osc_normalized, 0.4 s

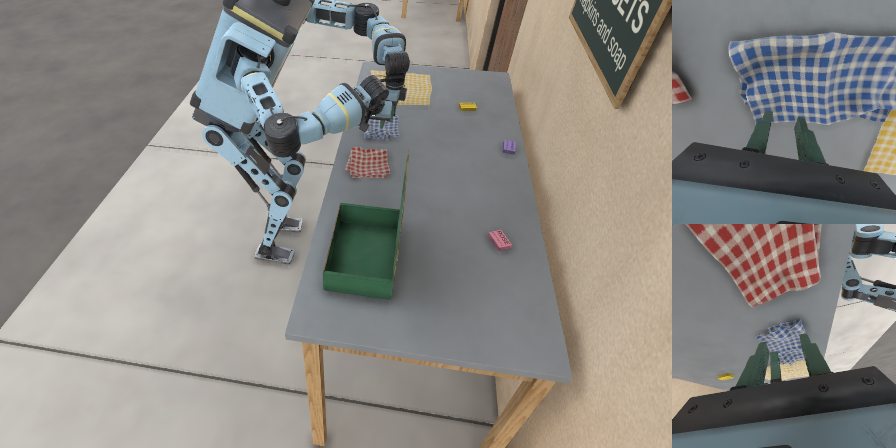R 480 -234 125, 1 51 -86, -100 2 0, 44. L 534 -71 62, 0 0 -100, 15 99 0, 32. Base. Camera 554 -1558 973, -11 69 -71, 99 15 0

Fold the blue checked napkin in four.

[-0.017, -0.054, 0.020, 0.000, 0.000, 0.000, 0.20, 0.091, -0.104, -0.113, -0.007, -0.001, -0.153, 0.41, 0.000, 0.000, 0.000]
